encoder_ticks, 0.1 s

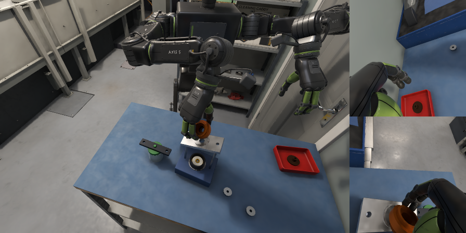R joints 94 14 -75 71 64 -106 103, 591 -64 237, -6 27 -96, 63 -74 -24, 45, tips 15 16 124, 24 76 126, 6 76 125, -10 41 58, -21 40 53. L joints 119 54 -101 112 76 -82 70, 500 236 273, -1 0 -100, -98 -20 1, 74, tips 15 -2 124, 24 -91 126, 7 -91 126, -10 -40 66, -21 -39 59. Torso joints 461. Base. Camera 908 -154 639, -67 2 -74, 0 100 2
3120,2205,1196,2852,2773,848,3221,45,15,16,124,24,76,126,6,76,125,-10,41,58,-21,40,53,3404,2660,900,3322,2913,1110,2841,74,15,-2,124,24,-91,126,7,-91,126,-10,-40,66,-21,-39,59,461,0,0,2048

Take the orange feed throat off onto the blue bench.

3162,2253,1135,2963,2807,852,3261,30,15,23,124,23,71,125,6,72,124,-10,41,57,-21,40,52,3407,2659,902,3320,2917,1107,2839,74,15,-2,124,24,-91,126,7,-92,125,-10,-40,66,-21,-39,59,458,0,0,2048
